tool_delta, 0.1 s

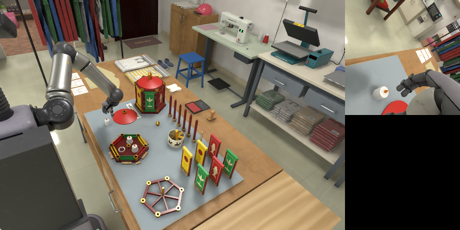R -320 815 990, 6 100 6, -75 0 67, 39, tips 12 13 105, 20 65 106, 5 65 106, -8 34 55. Base. Camera 931, 3 63 78, 100 -5 0

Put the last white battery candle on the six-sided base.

R501541532500509511501t500499500i500501500m500500500r500500500 B500500500
